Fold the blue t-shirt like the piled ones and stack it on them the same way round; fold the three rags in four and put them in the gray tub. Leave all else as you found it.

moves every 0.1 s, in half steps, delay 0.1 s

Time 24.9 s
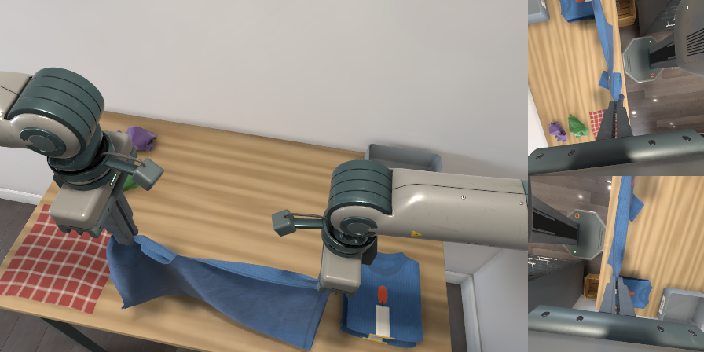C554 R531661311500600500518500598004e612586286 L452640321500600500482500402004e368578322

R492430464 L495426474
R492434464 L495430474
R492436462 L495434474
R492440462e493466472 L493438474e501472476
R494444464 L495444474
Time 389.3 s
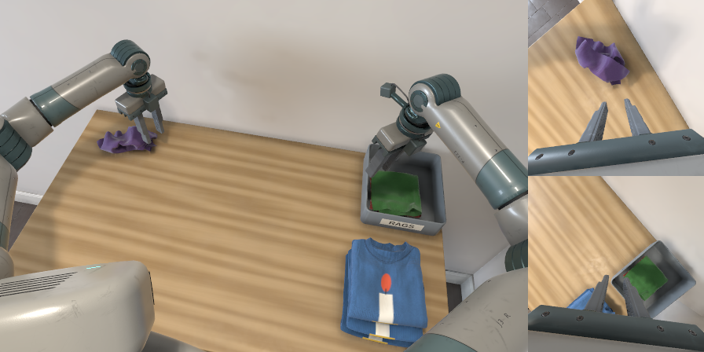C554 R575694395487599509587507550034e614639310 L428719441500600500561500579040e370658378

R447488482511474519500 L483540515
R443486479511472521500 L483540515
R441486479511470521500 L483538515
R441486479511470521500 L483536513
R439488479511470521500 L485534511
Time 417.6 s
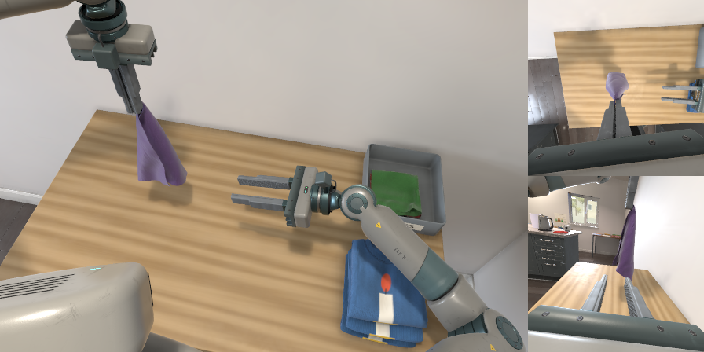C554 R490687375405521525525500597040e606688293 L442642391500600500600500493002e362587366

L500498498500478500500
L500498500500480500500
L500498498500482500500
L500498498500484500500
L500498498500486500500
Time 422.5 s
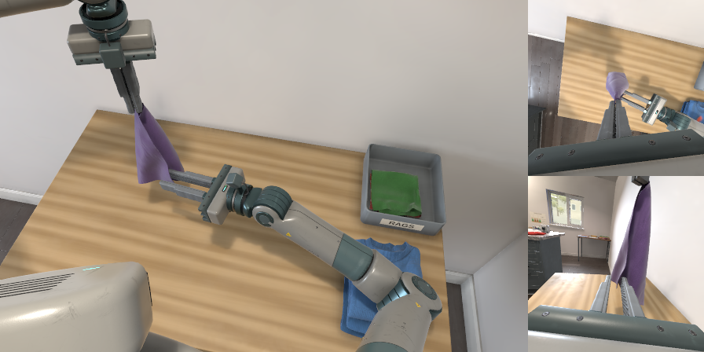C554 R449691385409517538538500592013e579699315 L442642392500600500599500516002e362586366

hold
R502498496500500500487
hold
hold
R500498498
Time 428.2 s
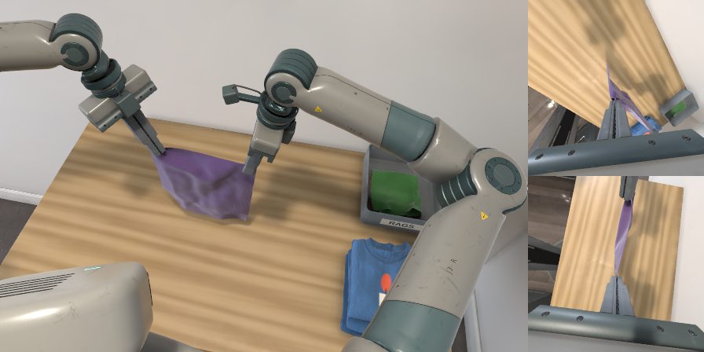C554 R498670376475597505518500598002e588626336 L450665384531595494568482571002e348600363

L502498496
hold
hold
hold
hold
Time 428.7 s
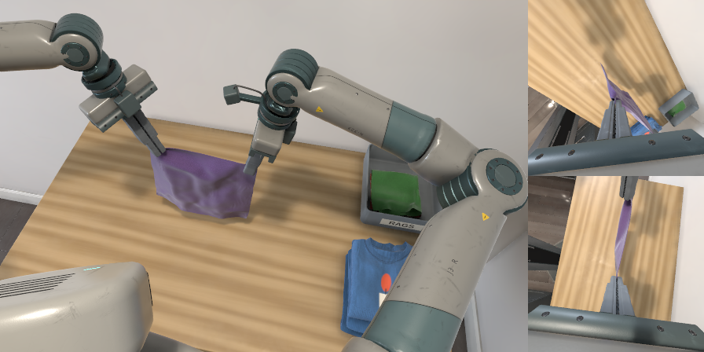C554 R498670376475597505518500598002e588626336 L450665384531595494569482571002e348600363

hold
hold
hold
hold
hold
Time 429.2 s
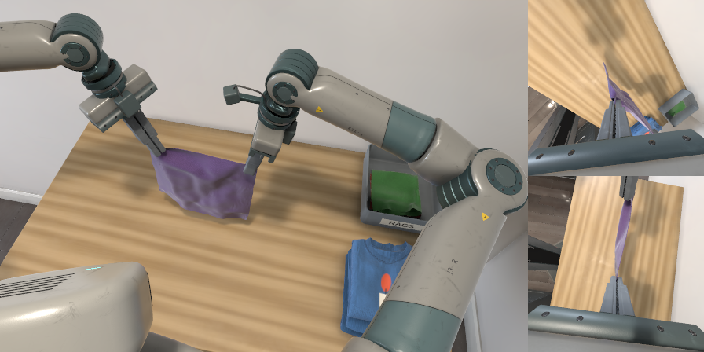C554 R498670376475597505518500598002e588626336 L450665384531595494569482571002e348600363

hold
hold
hold
hold
hold
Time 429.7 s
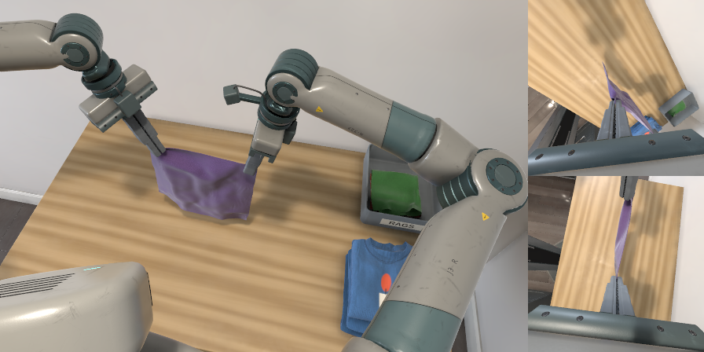C554 R498670376475597505518500598002e588626336 L450665384531595494569482571002e348600363

hold
R502512500 L502510500
R502526502 L502522502
R502538506 L504534504
R502540510 L504538508
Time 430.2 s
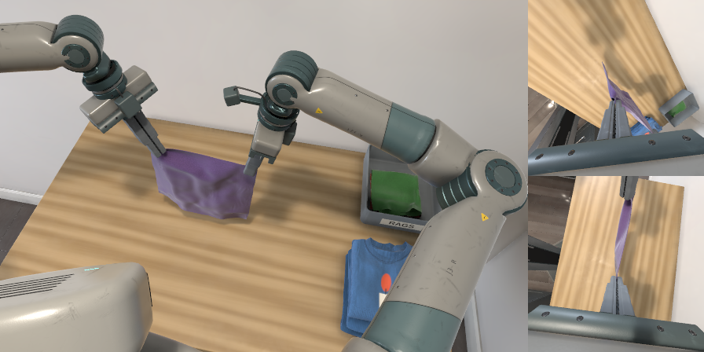C554 R498672376475597505518500598002e589627336 L450667384531595494569482571002e348601364

R503542512 L503538512
R503540514e496522504 L503536514
R505540518e496520504 L505538518
R507540524 L507538526
R509542532 L508540534
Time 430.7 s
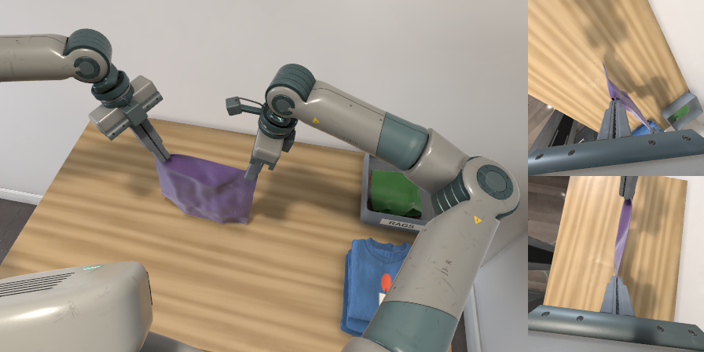C554 R498680380475597505518500598002e588632336 L451675387531595494569482571002e349605366

R510542542 L510540542
R512542549 L512542549
R512542553 L512542553e531518523
R514540553 L512542553
R514540553 L512540553
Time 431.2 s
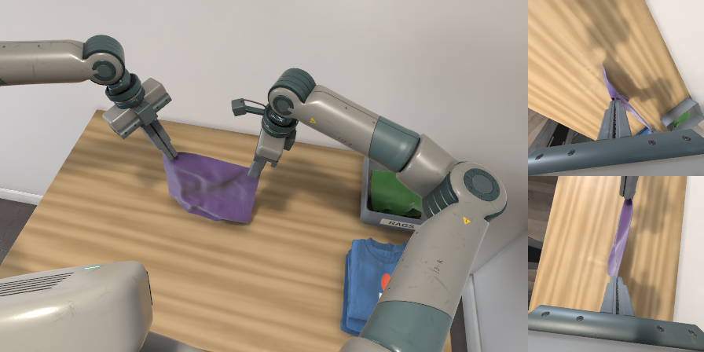C554 R500689389475597504518500598002e586637338 L453684396530595494569483571002e353609370

R514540553 L512540553504498500500
R512540555504500498500 L514538553
R512540555506500498500 L514540555506498500500
R512540555 L512540555
R514538555506502500500 L512540555506500498500
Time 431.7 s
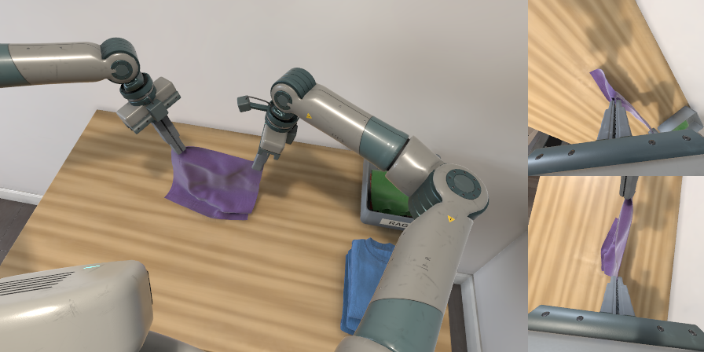C554 R502698401475597505518499598002e582642340 L455693408530595495568482571002e359614374

R514538555506502500500 L512536555
R514536553506502498500 L512536551506500498500
R512534551506500498500 L512532549e533520518
R510530546506500498500 L512532547506498500500e531518515
R510528544506500498500 L512528545506498500500e531520515
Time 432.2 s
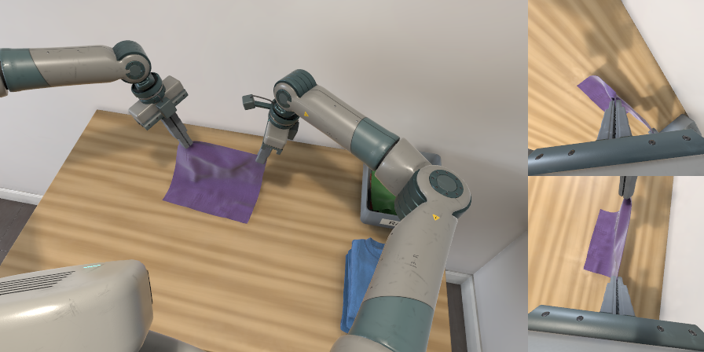C554 R505707412475597509519496598002e578646343 L457701420531595498568479570002e364619378

R512526543 L510528542506498498500e531520515
R510526541506500498500 L508526540506498498500e527520513
R510524539 L508524538
R508524536506500500500 L510522539506500498500
R508520536506502500500 L508520536506500500500
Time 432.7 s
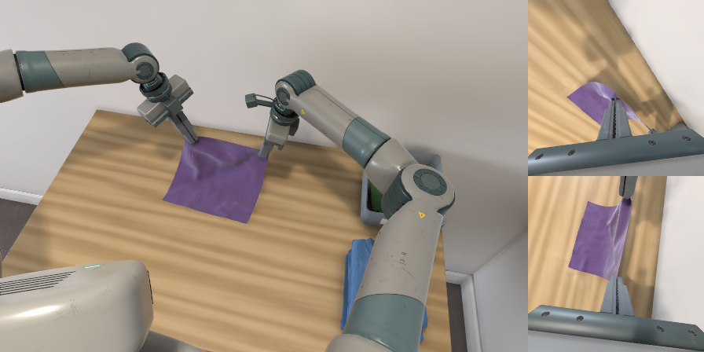C554 R506713422476596512519493598002e573649345 L459707429532595501567476570002e369622380

R509518532506502498500 L509518532506500500500
R507510522 L507510520
hold
hold
hold
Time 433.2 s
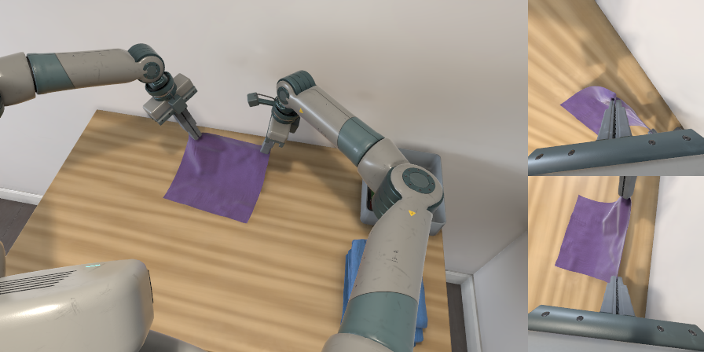C554 R507717428477596515520490598002e569650346 L460711435532595504567475569002e372625382

L500498498
hold
R500500494502500500500 L498502496502500498500
R497502484506502498500 L496510490506502498500
R493504474508506496500 L493518484510502498500
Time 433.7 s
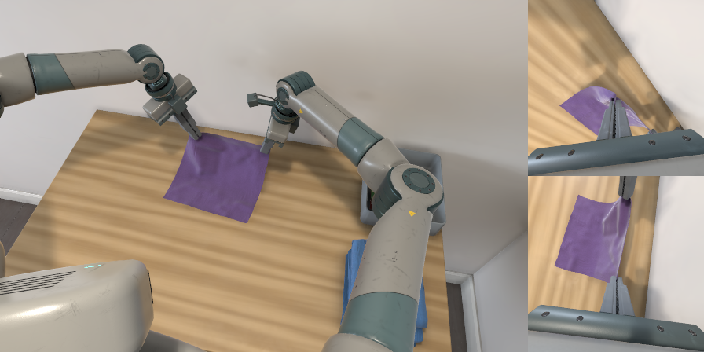C554 R507717428477596515520489597002e569650346 L460711435532595505567474569002e372625382

R489504467510508496500 L491522478512504499500
R490504463510508496500 L491520476512504497500
R488506463510506496500 L491520474512504497500
R490506461512508495500 L489520473512504497500
R488508459512508495500 L489518471512504497500
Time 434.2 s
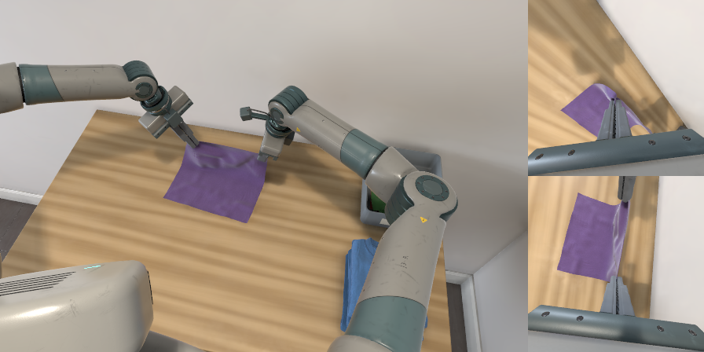C554 R505718422481595523524481595002e575652343 L458716431534593512568467565002e367627380

R488508457514508495500 L487516471514504497500e474502489
R486508455514508495500 L487516467514504495500
R484510453514508495500 L487516467514504495500
R486510453514508493500 L488516465514504495500
R486514455514508495500 L486518465514504497500
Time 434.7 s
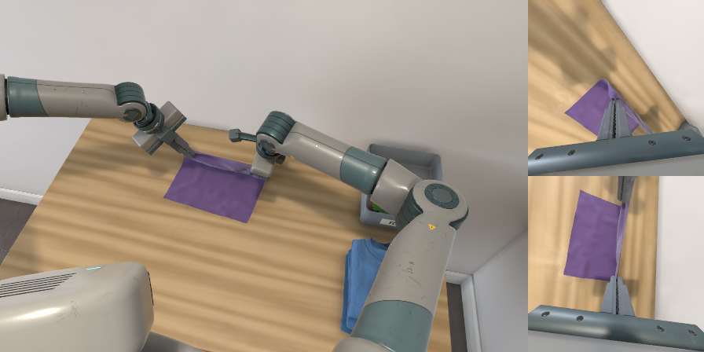C554 R502720413486593534529471591002e580654340 L455720425537591520569459559002e360627377

R484518455514506495500 L486520463514502497500
R484522453512506495500e500518494 L486522463512502497500
R484526453512504495500 L486526463512500495500
R486528455512504495500 L486528463512500495500
R486532457512504495500 L486528465514500495500
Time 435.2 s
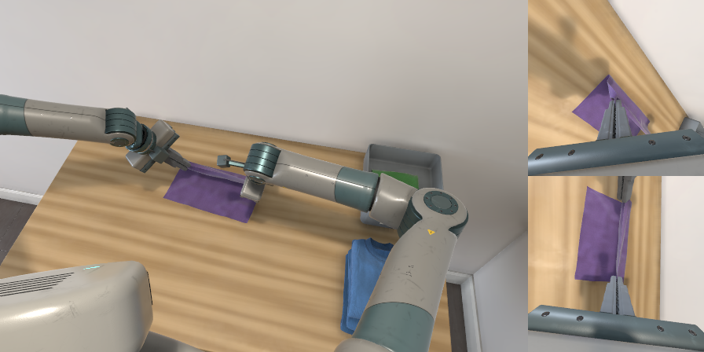C554 R499725404492590544531461587002e581657338 L452725418540587528569451554002e353631373

R488530459512504495500 L487526467512500497500
R490528461510504496500 L489526469510500496500
R490526465508502496500 L491524472
R491526468506502498500 L491526474506500498500
R493520476 L493520480
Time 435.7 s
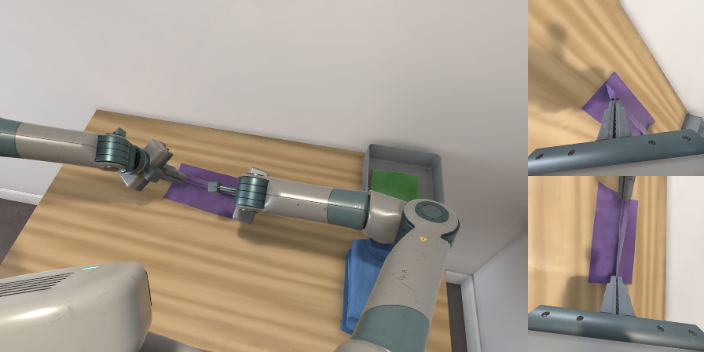C554 R497731396495586550532453583002e580664337 L450731412543584534567445550002e347639369

hold
R500504492502500498500
hold
L500498498
R502498498500500500500
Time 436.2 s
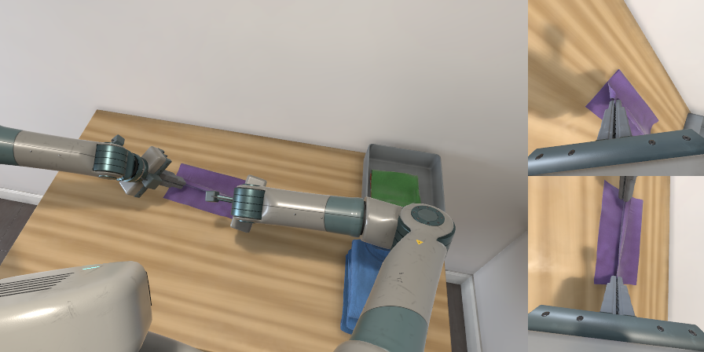C554 R496733394496585552532452582002e580667336 L449733410543583535567444549002e345642368

R502498496 L498500496502500500500
R500504492502500500500 L494506490
R497512484504500498500 L489512483504498498500
R495516480506500498500 L485516479506498498500
R495516480506500498500 L485518477506498498500e487520487
R497514482504502498500 L485516479506498498500
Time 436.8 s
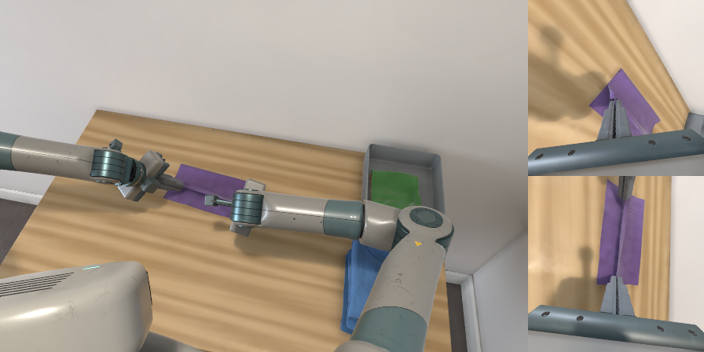C554 R495735393496585553532450581002e579669335 L448735408543582537566443549002e343644366

R499512484504502498500 L487514481
R499510486 L487512483
R501508486 L489510485504500500500
R500506490502500498500
hold
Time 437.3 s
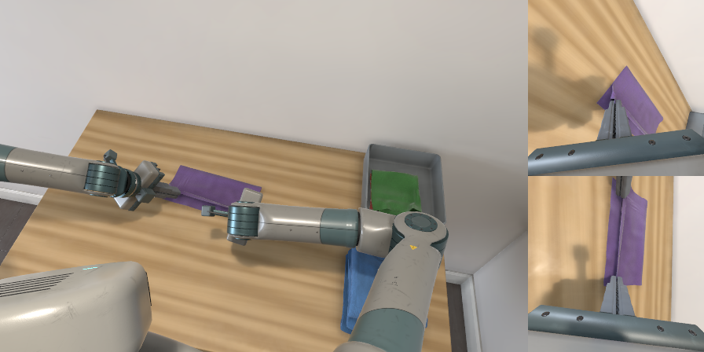C554 R494738390497583555532448579002e578672335 L445738405544581539565441547002e340647363

L496500498
hold
hold
L502498496
R502498498500502500510 L506498496500498502506
R500496496502502500507 L504498494
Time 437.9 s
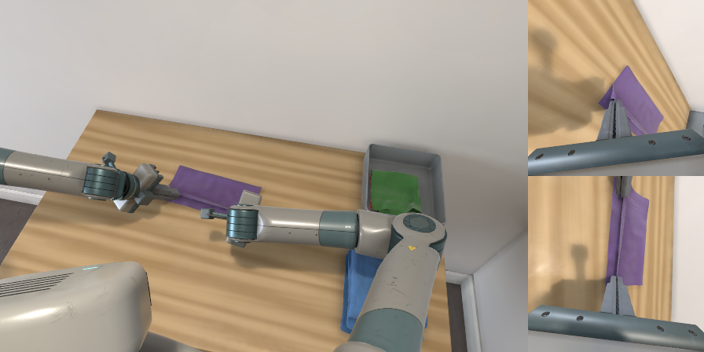C554 R494739389497583556531447579002e578673335 L445739404545580540565440546002e340648362

R500494496502502500512 L500496494502498500510
R498492492 L496494490
R498490490502500498510 L493494488504500498504
R497488484 L489490485
R497484480502500500503 L485490481504500500503
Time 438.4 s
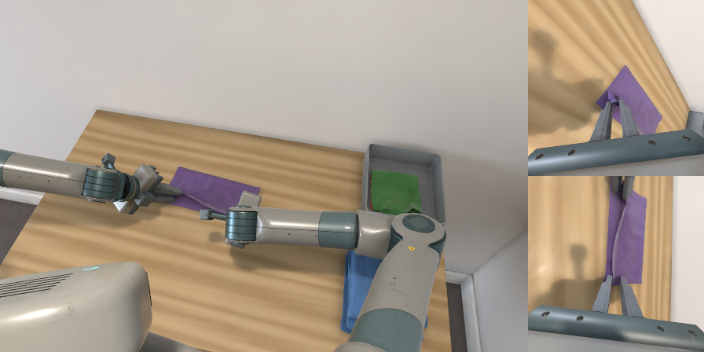C554 R494738388498582557532447578019e578673335 L445738403544580541565440546017e339649362

R497480476 L483486477
R499476476 L481484475
R501474478494508506500e500484506 L479482477500506504500
R501472480486516509505e500484508 L477480479500514510504
R503468484479524513500e498482510 L473474483499518514500
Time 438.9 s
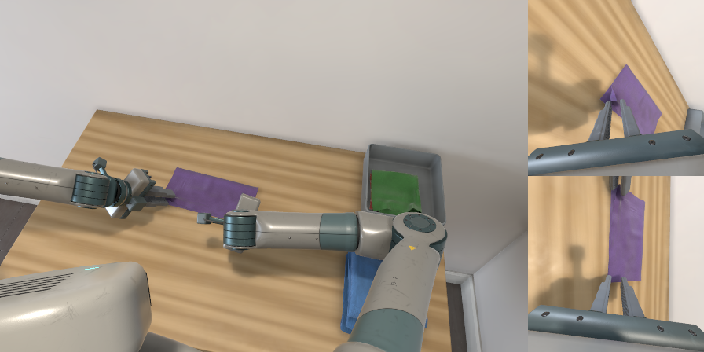C554 R493734384498582557533447578022e578672335 L441736399544579542566439545020e335648358

R503466486477526515503 L471468487497520516500
R505462486477526515500 L468460489497522516500e490440496
R505458486477526515500 L466456490497522516504
R507454486477526515500 L462450492497522516500
R505450488477526515505 L460444494497522518500
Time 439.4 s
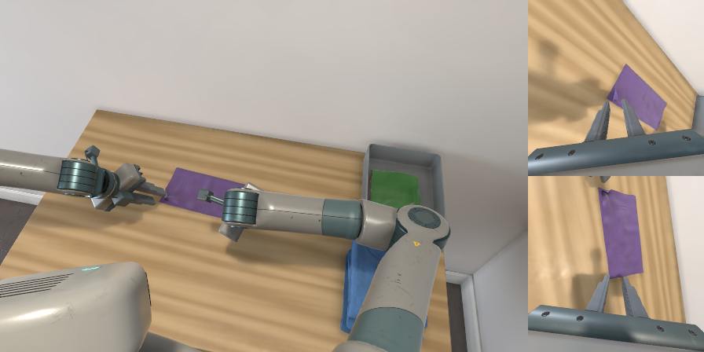C554 R494727382498590544551463578030e578669336 L435730397541584535577447535028e331638356

R505448488477526515500 L458440498497522518500
R505448488479524515500 L460438500497520516500e481466477
R504462490485518511500 L472454501497514512500e485482483
R504478494
hold
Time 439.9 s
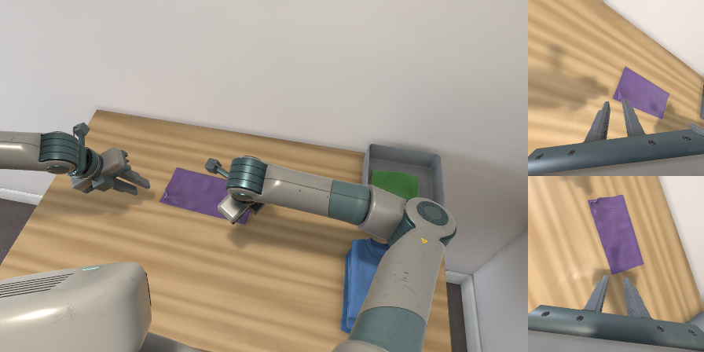C554 R494717380495595530567481571035e579664337 L426718397536589528587457524028e327629350

hold
L500498498
hold
R492500510498506500503
R473502529494518502500
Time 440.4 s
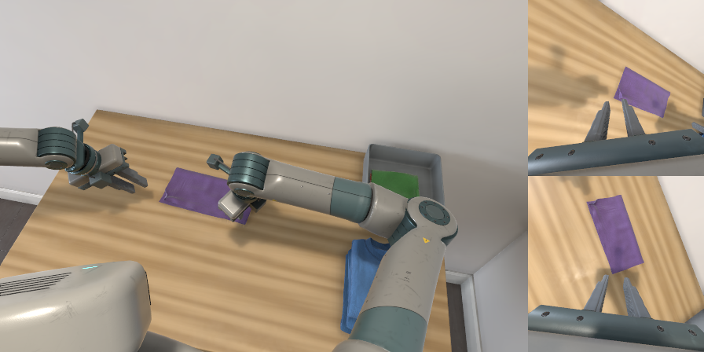C554 R495716380495596529569483571035e579664337 L425717397535590527588458523028e326629350

R458506548490528504503
R447510558488534505500
R449512556486538505500
R452514552486538503500
R456516548488538503505
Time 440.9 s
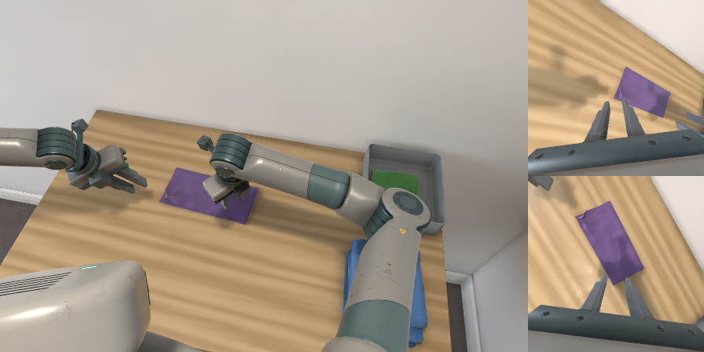C554 R486718389498598522581489558041e567665344 L425717397535590527588458524028e326629350

R456518544488536503500
R460520540488536505503
R462522536488536505500 L502498498
R467524533488536505503
R471524527488536503500
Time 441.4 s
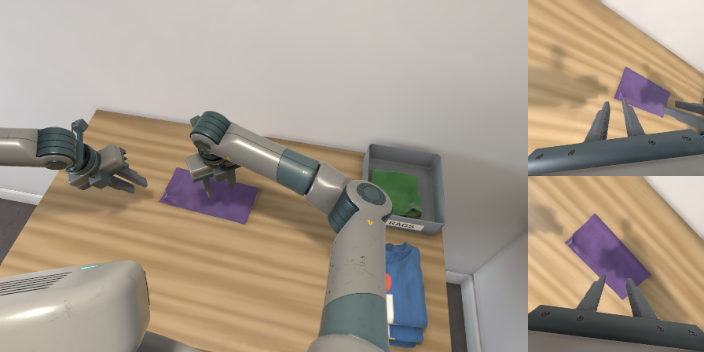C554 R477722398500599512594496535049e551667349 L425717397535590527588458523028e326629350

R473528523490534504500
R475532519492530502500
R477536517494524502500
R479540515494520500500
R483542513496520500504
